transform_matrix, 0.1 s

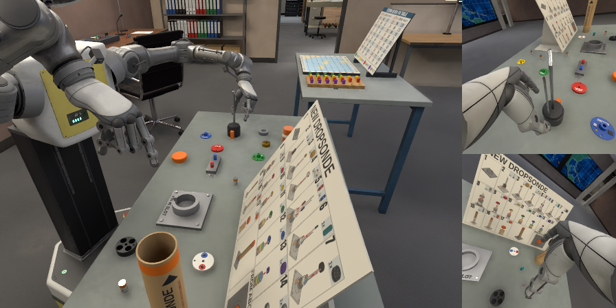R 554 -248 292, 0 0 -100, 100 0 0, 73, tips 9 -10 133, 17 112 134, 6 47 81, -11 43 72. L 478 447 90, -20 -38 -91, -89 46 1, 47, tips 11 -7 134, 17 -94 136, 7 -47 80, -11 -43 71. Base. Camera 933 -574 566, -37 77 -52, 90 43 -1
right matrix: 0.000 1.000 -0.002 0.554 1.000 0.000 -0.001 -0.248 -0.001 -0.002 -1.000 0.292; gripper: 0.073; thumb: 0.009 -0.010 0.133; index: 0.017 0.112 0.134; middle: 0.006 0.047 0.081; ring: -0.011 0.043 0.072
left matrix: -0.410 -0.890 -0.199 0.478 -0.807 0.456 -0.375 0.447 0.425 0.007 -0.905 0.090; gripper: 0.047; thumb: 0.011 -0.007 0.134; index: 0.017 -0.094 0.136; middle: 0.007 -0.047 0.080; ring: -0.011 -0.043 0.071
base: 0.000 0.000 0.000

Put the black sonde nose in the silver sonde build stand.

right matrix: 0.000 1.000 -0.001 0.554 1.000 0.000 0.000 -0.248 0.000 -0.001 -1.000 0.292; gripper: 0.074; middle: 0.006 0.047 0.080
left matrix: -0.409 -0.890 -0.199 0.471 -0.809 0.455 -0.372 0.434 0.422 0.009 -0.907 0.067; thumb: 0.012 -0.007 0.134; index: 0.017 -0.093 0.136; ring: -0.011 -0.043 0.072
